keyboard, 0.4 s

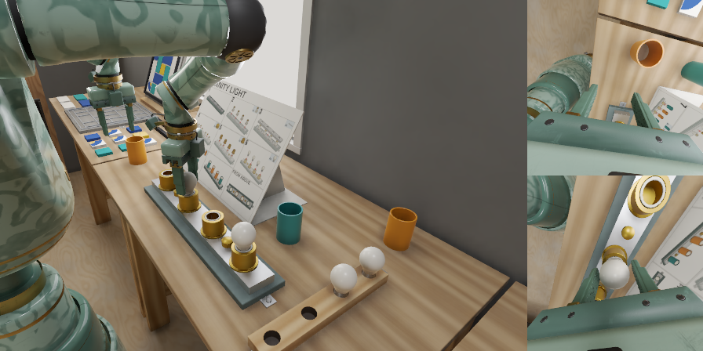R -171 397 691, 1 100 1, 25 -1 97, 56. L -406 348 909, 1 100 1, 81 -1 59, 61. Base. Camera 1298, 1 48 88, 100 -2 0

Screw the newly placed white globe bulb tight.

R> a1 f1 w1 q1 x13
